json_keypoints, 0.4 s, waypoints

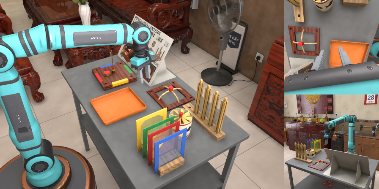R 552 -285 206, 0 -13 -99, -100 2 0, 40. Base. Camera -209 -936 918, 58 51 -63, 65 -76 -1
{"arm": {"points": [552.2, -269.0, 324.7, 582.5, -285.2, 205.8, 522.1, -284.0, 205.7]}, "base": [0.0, 0.0, 0.000]}

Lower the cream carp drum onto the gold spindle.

{"arm": {"points": [552.0, -439.9, 316.9, 580.6, -449.4, 196.8, 521.6, -436.2, 197.0]}, "base": [0.1, -0.1, 0.000]}
